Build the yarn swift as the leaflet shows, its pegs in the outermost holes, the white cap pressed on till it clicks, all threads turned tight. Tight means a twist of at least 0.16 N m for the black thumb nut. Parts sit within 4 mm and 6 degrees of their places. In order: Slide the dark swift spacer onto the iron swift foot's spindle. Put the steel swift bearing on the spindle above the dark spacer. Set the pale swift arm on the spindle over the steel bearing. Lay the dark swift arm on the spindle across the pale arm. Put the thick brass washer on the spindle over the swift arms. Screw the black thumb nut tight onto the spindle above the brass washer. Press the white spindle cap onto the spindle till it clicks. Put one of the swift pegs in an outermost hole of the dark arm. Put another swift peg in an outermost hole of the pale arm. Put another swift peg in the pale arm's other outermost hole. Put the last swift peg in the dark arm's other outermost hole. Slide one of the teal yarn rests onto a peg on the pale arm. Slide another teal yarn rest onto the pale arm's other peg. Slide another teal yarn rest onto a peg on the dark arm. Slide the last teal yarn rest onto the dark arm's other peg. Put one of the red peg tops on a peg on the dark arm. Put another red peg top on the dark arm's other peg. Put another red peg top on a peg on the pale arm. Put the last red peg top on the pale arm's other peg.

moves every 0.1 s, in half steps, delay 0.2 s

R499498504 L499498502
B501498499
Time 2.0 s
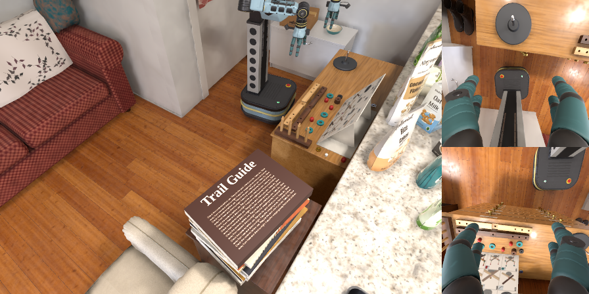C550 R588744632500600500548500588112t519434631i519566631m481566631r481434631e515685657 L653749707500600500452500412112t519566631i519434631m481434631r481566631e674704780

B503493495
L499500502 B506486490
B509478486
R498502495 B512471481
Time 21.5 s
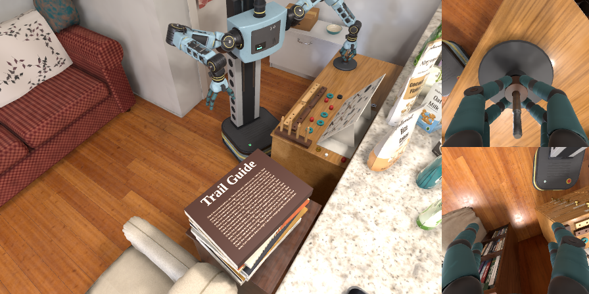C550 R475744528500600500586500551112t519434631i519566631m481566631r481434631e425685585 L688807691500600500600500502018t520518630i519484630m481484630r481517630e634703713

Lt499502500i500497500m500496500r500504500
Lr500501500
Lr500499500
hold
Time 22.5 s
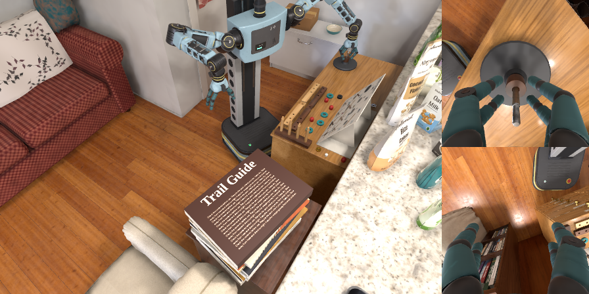C550 R475744528500600500586500551112t519434631i519566631m481566631r481434631e425685585 L688801691501600500600499502037t518527631i519473631m481473631r481527631e631699716

L510380461
L516386442
L522398427
L528420410495498502500
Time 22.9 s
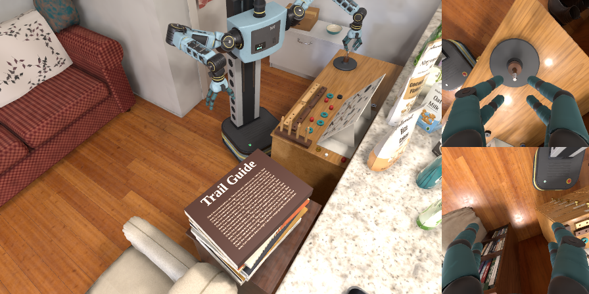C550 R475744528500600500586500551112t519434631i519566631m481566631r481434631e425685585 L689780686501600500600499502037t518527631i519473631m481473631r481527631e627694718

L534442398489496500500
L540470387485494501500
L543494379485492501500
L544518378484492498500
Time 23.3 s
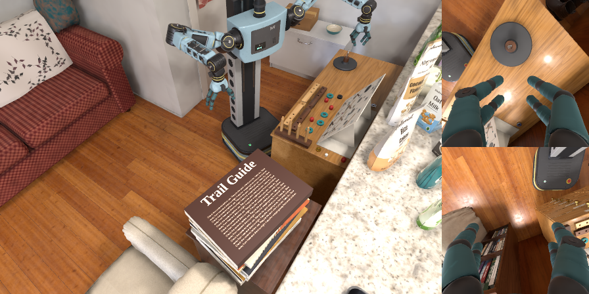C550 R475744528500600500586500551112t519434631i519566631m481566631r481434631e425685585 L695766669501600497600500504037t518527631i519473631m481473631r481527631e634698712

L541534379484492498500
L538546382482492496500
L533556384482492496500
L530562385482492496500
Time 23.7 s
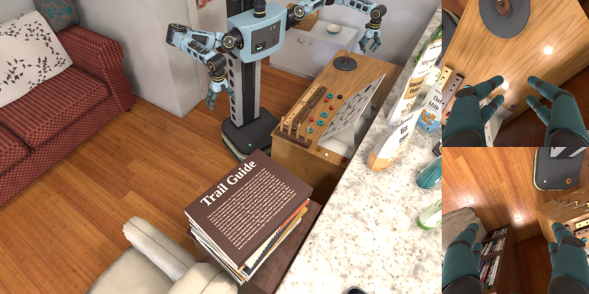C550 R475744528500600500586500551112t519434631i519566631m481566631r481434631e425685585 L702770647500599488600501508037t518527631i519473631m481473631r481527631e644709701

L526568386484492497500
L521570388484490497500
L516572389483490494500
L510572389483492494500
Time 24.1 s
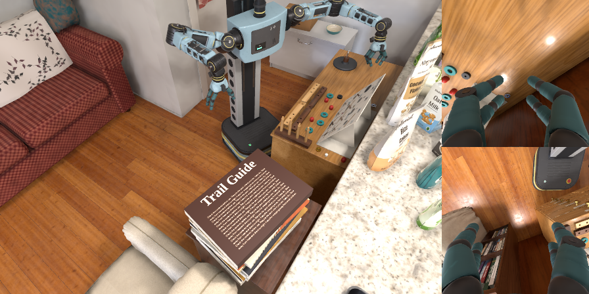C550 R475744528500600500586500551112t519434631i519566631m481566631r481434631e425685585 L707781626502598478599501513037t518527631i519473631m481473631r481527631e650721687

L504572387485492495500
L495568384487494495500
L487562383
L478548390495498496500
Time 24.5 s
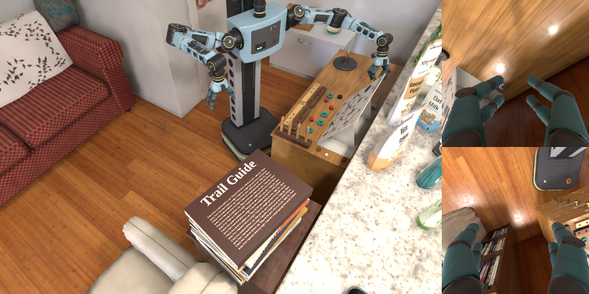C550 R475744528500600500586500551112t519434631i519566631m481566631r481434631e425685585 L709794606504595469598501518037t518527631i519473631m481473631r481527631e651731672

L474534400
L476520417
L480510438
L487504464
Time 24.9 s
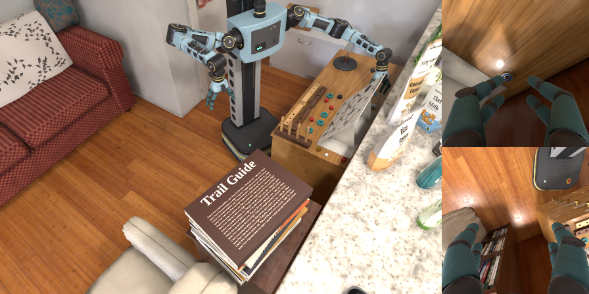C550 R475744527500600500586500551112t519434631i519566631m481566631r481434631e425685585 L705802587506594466598501519037t518527631i519473631m481473631r481527631e649736657

hold
hold
hold
hold
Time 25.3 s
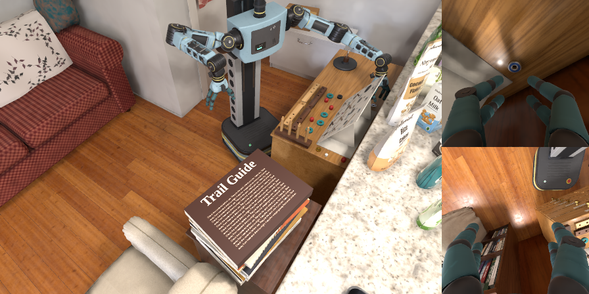C550 R475744528500600500586500551112t519434631i519566631m481566631r481434631e425685585 L703804580506594466598500519037t518527631i519473631m481473631r481527631e648737653

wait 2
L499516496
L500532489
L500540489
L499538491
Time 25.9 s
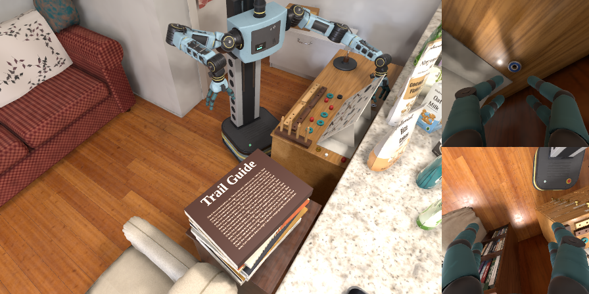C550 R475744528500600500586500551112t519434631i519566631m481566631r481434631e425685585 L703805580506594466598500519037t518527631i519473631m481473631r481527631e647738651

L499534496
L498528499
L497518501
hold
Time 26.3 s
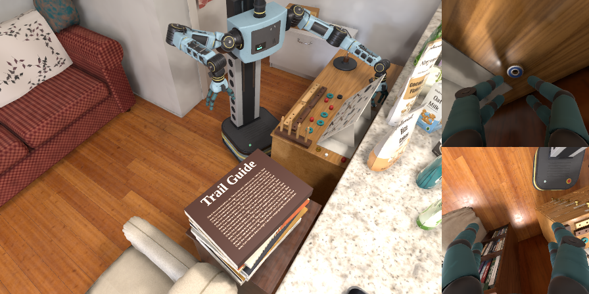C550 R475744527500600500586500551112t519434631i519566631m481566631r481434631e425685585 L703812578506594466598500519037t518527631i519473631m481473631r481527631e644740645

hold
hold
hold
hold
L499498502
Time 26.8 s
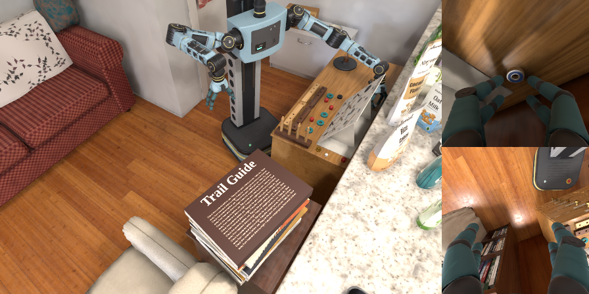C550 R475744528500600500586500551112t519434631i519566631m481566631r481434631e425685585 L703814578507594466598500519037t518527631i519473631m481473631r481527631e644740644

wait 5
L499498504
hold
hold
hold
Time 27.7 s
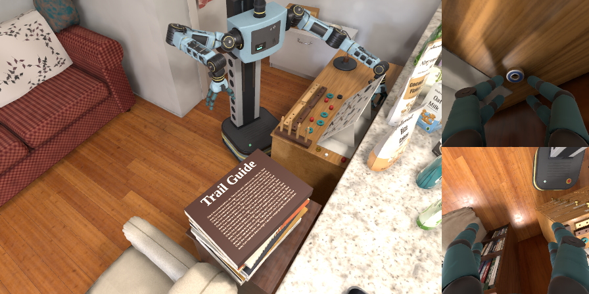C550 R475744528500600500586500551112t519434631i519566631m481566631r481434631e425685585 L704814578507594466598500519037t518527631i519473631m481473631r481527631e644740644

Lt500495500i500506500m500505500r500495500
hold
Lt500495500i500506500m500505500r500495500
Lt500495500i500506500m500505500r500495500
Lt500495500i500506500m500505500r500495500
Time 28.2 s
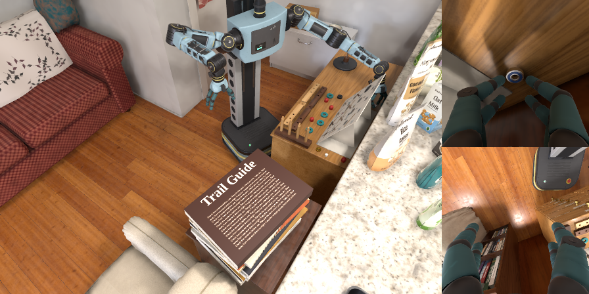C550 R475744528500600500586500551112t519434631i519566631m481566631r481434631e425685585 L704814578507594466598500519028t518522631i519478631m481477631r481523631e644740644

Lt500495500i500506500m500505500r500495500
Lt500495500i500506500m500505500r500495500
Lt500495500i500506500m500505500r500495500
Lt500495500i500506500m500505500r500495500
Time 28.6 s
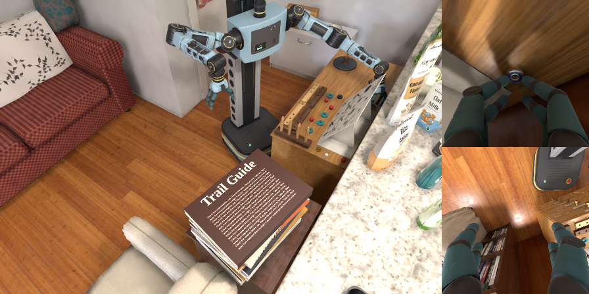C550 R475744528500600500586500551112t519434631i519566631m481566631r481434631e425685585 L704814578507594466598500519015t518516631i519485631m481483631r481518631e644740644

Lt500499500i500501500m500505500r500495500
Li500501499m500505500r500495500
L497502501m500505500r500495500
Lm500505500r500495500
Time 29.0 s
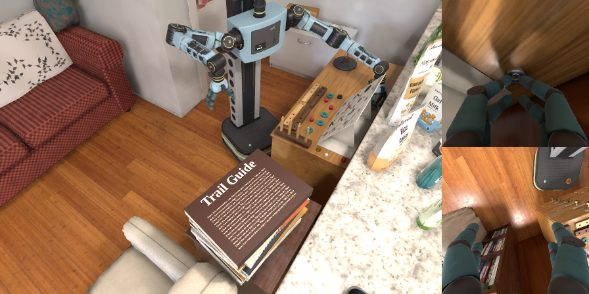C550 R475744528500600500586500551112t519434631i519566631m481566631r481434631e425685585 L703814578507594466598500519011t518514632i519487632m481488631r481512631e644740644

L497502503m500505500r500495500
Lt500495498i500506498m500504498r500496498
L499502502t500490496i500514494m500511494r500489494
L499504502t500484493i500522489m500519489r500482489
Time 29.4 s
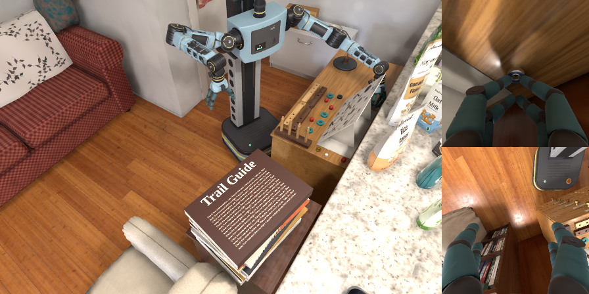C550 R475744528500600500586500551112t519434631i519566631m481566631r481434631e425685585 L703814578507594466598500519011t518514632i519487631m481493632r481507631e644740644

Lt500483492i500524487m500520488r500480488
L499502502i500524488r500481489
hold
hold
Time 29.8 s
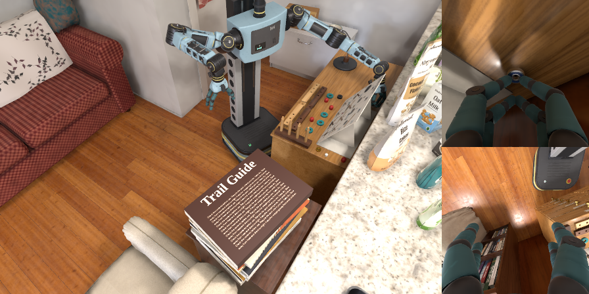C550 R475744528500600500586500551112t519434631i519566631m481566631r481434631e425685585 L703814578507594466598500519011t518514631i519487631m481495630r481505630e644740643

L499486502
L499474504
L502466511500498500500t501486494i500522490m500516491r500485492
L505466521500496500500t501491496i500515493m500509495r500491495
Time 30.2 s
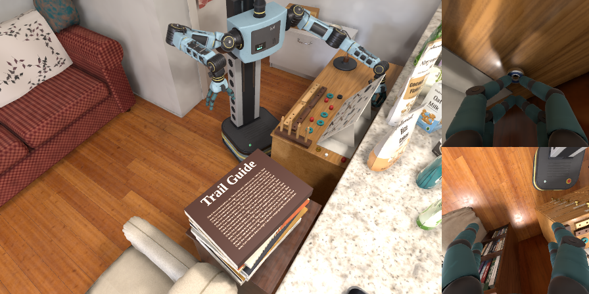C550 R475744527500600500586500551112t519434631i519566631m481566631r481434631e425685585 L703812578507594467598500519011t518513631i519486632m481495630r481505630e645740646

L511464536500484500500t501492498i500513495m500507497r500493497
L515460548498472499500
L516458557497462501500t500491497i500514494m500509496r500491496
L515454559499458502500t500490496i500516493m500511495r500489495
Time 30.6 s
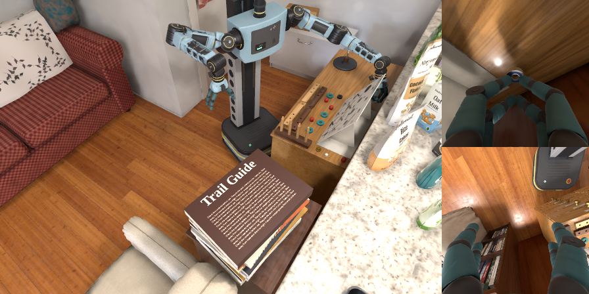C550 R475744527500600500586500551112t519434631i519566631m481566631r481434631e425685585 L705806583510594468596499528011t519513632i519486632m481494630r481506630e648738655

L515450559499456502500t500488495i500519492m500513493r500487493
L514448556500456500500t500487494i500521490m500515492r500485492
L512448555500456500500t500486493i500523488m500517490r500483490
L510446556500456500500t500484492i500525487m500519489r500481489
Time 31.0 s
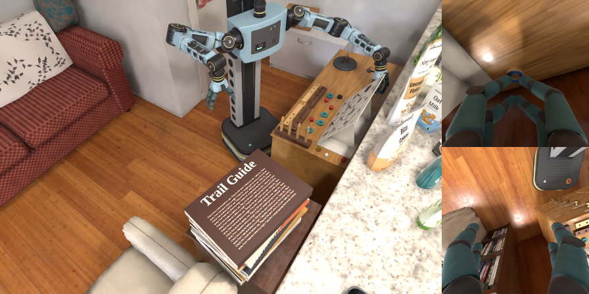C550 R475744528500600500586500551112t519434631i519566631m481566631r481434631e425685585 L709797594518594471585500553011t518513631i519486632m481495630r481506630e650734668

L508444556499456502500
L504444554499456502500
L502444554499456502500
L498444552500456500500
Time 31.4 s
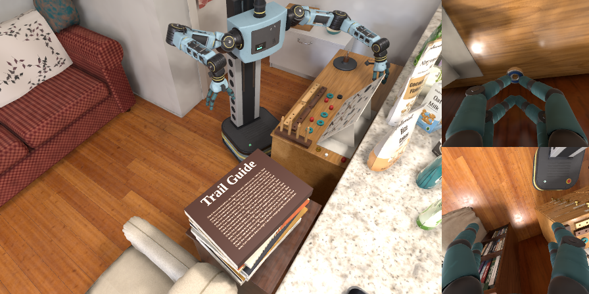C550 R475744528500600500586500551112t519434631i519566631m481566631r481434631e425685585 L711788604526594477567500574011t518513631i519486632m481495630r481505630e651728678

L496444554502456501500
L491444554502456501500
L487444555499456502500
L483446553499456502500
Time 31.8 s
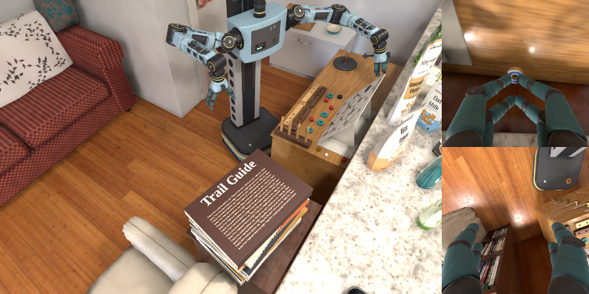C550 R475744528500600500586500551112t519434631i519566631m481566631r481434631e425685585 L711778614531594485544500590011t518513631i519486632m481495630r481505630e650723685

L474452555499456502500
L466456554501456503500
L458464553502456501500
L450474550500456500500
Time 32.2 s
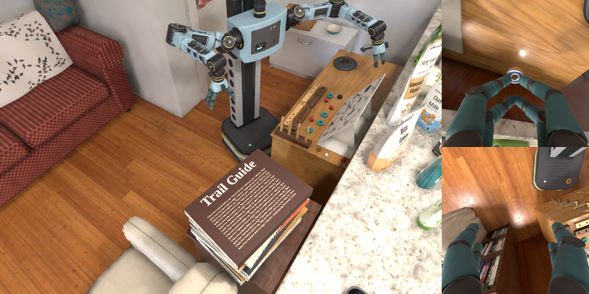C550 R475744528500600500586500551112t519434631i519566631m481566631r481434631e425685585 L707769624534594494517500599011t518513631i519486632m481495630r481505630e648716693

L443490546499456502500
L437506539501456503500
L438522531501456503500
L441536523501456503500
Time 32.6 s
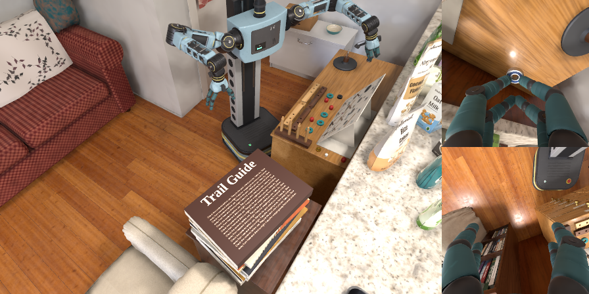C550 R475744528500600500586500551112t519434631i519566631m481566631r481434631e425685585 L697766632535594503489500599011t518513631i519486632m481495630r481505630e645710699

L453542517499462502500
L469542510499468502500
L483528505499480502500
Lt501487494i500522489m500516491r500485491
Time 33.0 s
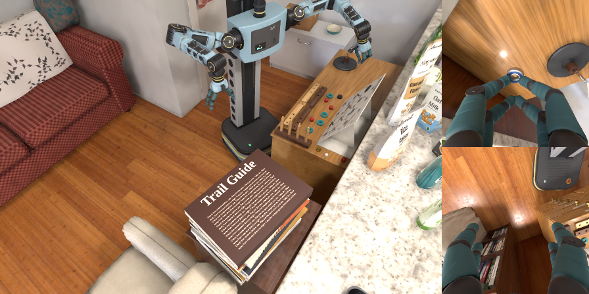C550 R475744528500600500586500551112t519434631i519566631m481566631r481434631e425685585 L689773636533594512465500594011t518513631i519486632m481495630r481505630e645710700

L497502501t501491497i500515494m500509496r500491496
Lt500493498i500513495m500507497r500493497
hold
Lt500492497 B499500501
